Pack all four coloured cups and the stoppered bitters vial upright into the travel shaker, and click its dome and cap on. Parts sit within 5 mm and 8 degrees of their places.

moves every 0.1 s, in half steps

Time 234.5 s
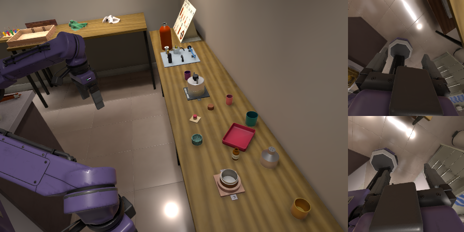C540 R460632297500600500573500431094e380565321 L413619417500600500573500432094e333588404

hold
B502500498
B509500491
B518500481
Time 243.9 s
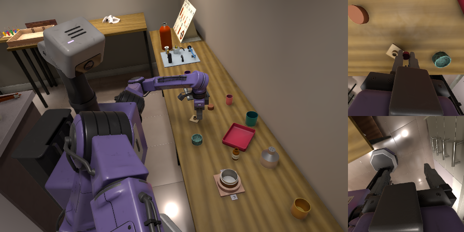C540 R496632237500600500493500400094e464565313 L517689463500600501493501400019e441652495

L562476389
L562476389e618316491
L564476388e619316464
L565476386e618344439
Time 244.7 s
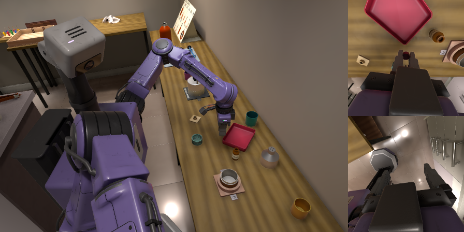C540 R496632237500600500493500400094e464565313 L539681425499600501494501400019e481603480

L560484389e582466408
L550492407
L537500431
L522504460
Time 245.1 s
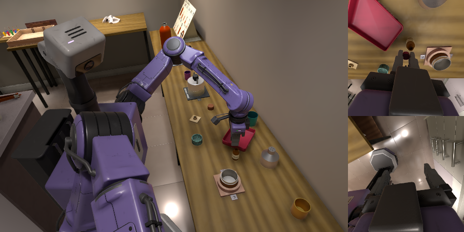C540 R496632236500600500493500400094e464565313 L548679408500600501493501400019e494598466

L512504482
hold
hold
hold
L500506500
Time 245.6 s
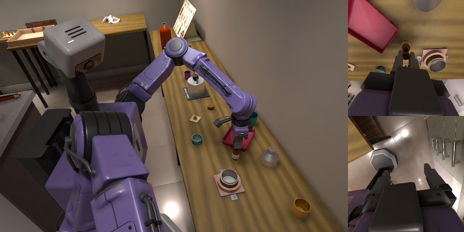C540 R496632237500600500493500400094e464565313 L549680406500600500493500400019e495598464

L498514501
L499522502
L500524500
L500526500
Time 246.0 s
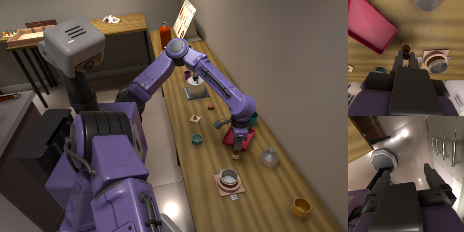C540 R496632237500600500493500400094e464565313 L549683406500600500493500400019e496599464

L500526500
L500524500
L501520502
L501522502e507516502
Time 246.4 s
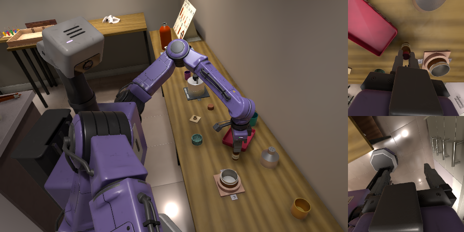C540 R495631236500600500493500400094e464565313 L549685406501600500493500400019e497599463

hold
hold
hold
L500514500
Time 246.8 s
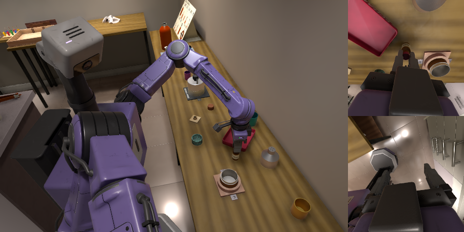C540 R495632236500600500493500400094e464565313 L549686406501600500493500400019e497601464

L500510500
L500504500
L500498500
L499486502
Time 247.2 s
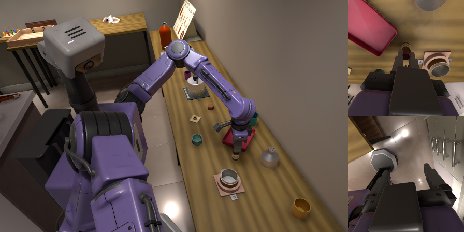C540 R496632237500600500493500400094e464565313 L549686406500600500493500400019e497600464

L500468506
L502444522
L505426546
L510430578e455496548
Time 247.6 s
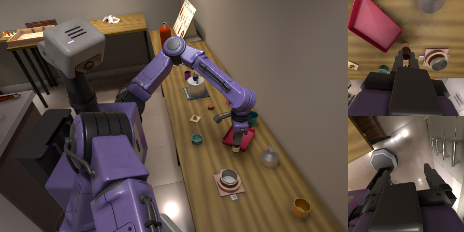C540 R496632236500600500493500400094e464565313 L550676410501600500493500400019e493598466

L513444604e452510557
L514466621e452522559
L516482631e454528557
L516492631e457532552
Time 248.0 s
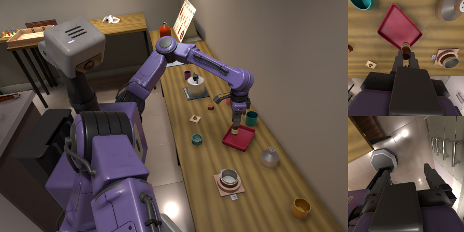C540 R496632237500600500493500400094e464565313 L552670431500600499493499400019e484600477

L515498633e461534546
L517500632e465534539
L515500635e468532534
L517500632e474528526
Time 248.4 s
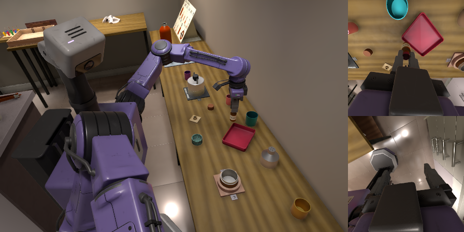C540 R496632237500600500493500400094e464565313 L555670454500600499493499400019e478606484

L517498632e479524521
L515498633e486524516
L515498633e493524512
L515498633
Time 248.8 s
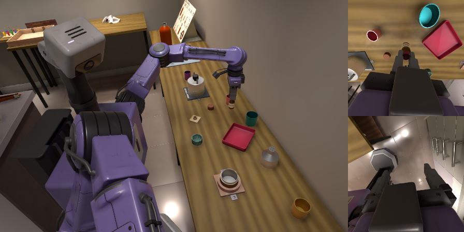C540 R496632237500600500493500400094e464565313 L558669477500600499493499400019e474611487

L516500631
L515500627
L514498617
L511498590
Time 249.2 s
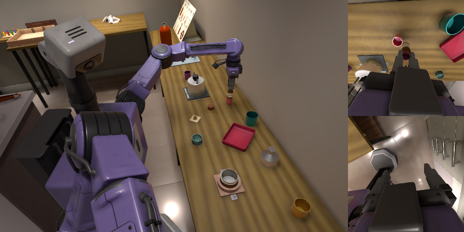C540 R496632237500600500493500400094e464565313 L560669498500600499493499400019e476612487

L507498562
L505500534
hold
hold
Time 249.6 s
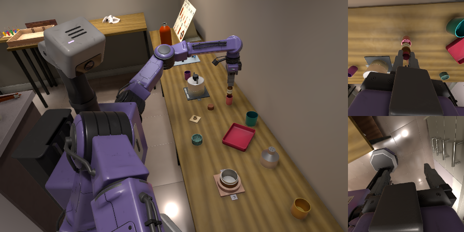C540 R496632237500600500493500400094e464565313 L561669504500600500493500400019e479612486

hold
L499508498
L499516498
L499524498
L500528500
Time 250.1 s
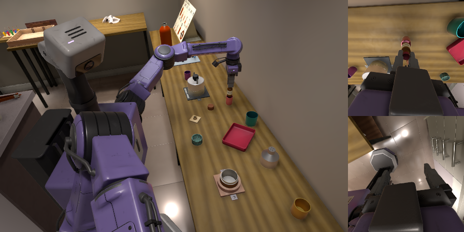C540 R496632237500600500493500400094e464565313 L561671504500600500493500400019e479613486

L500536500
L500546500
L500554500e505522505
L500554500
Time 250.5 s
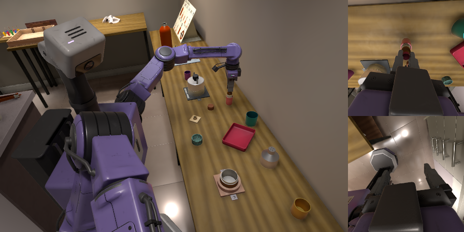C540 R496632237500600500493500400094e464565313 L561679504500600500493500400019e479615486

L500542500
L499526498500500500527
hold
hold
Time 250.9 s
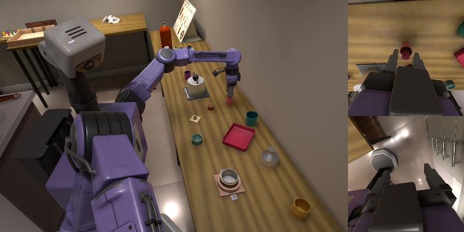C540 R496632237500600500493500400094e464565313 L561684504500600500493500400046e480617486

L500500500
hold
L500502500499500496500
L500502500500500492500
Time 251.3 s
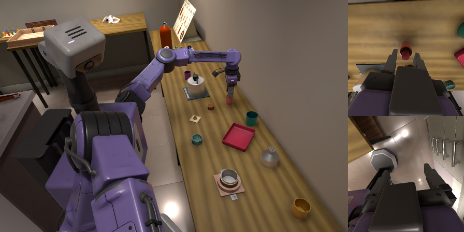C540 R496632237500600500493500400094e464565313 L561685504501600500493500400046e480617486

L500506500499498482500
L501508502499498473500
L500510500496500466500
L500510500497500461500
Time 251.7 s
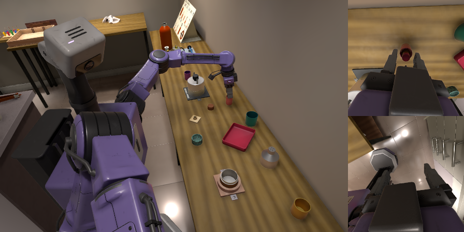C540 R496632237500600500493500400094e464565313 L561686504517599499494500400046e471620491

L502508499498500463500
L502508499498500470500
L502510499498500480500
L499514498
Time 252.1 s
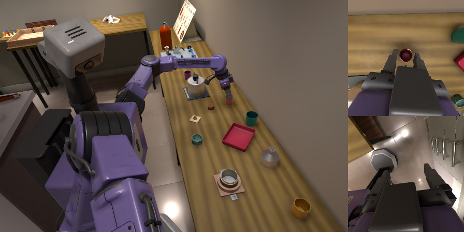C540 R496632237500600500493500400094e464565313 L561688504533594498494500400046e460628495

hold
L500508500
hold
hold
